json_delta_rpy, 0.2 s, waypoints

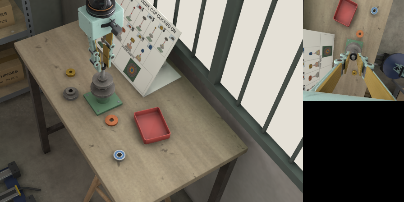R 833 -259 212, 1 0 -100, -100 -7 -1, 26. Camera 309 -1225 1379, 39 49 -78, 84 -54 7

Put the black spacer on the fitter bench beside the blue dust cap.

{"arm": {"position": {"x": 1.4, "y": 3.5, "z": 42.7}, "rotation": {"roll": 0.1, "pitch": 0.4, "yaw": 0.0}, "grip": 0.00}}
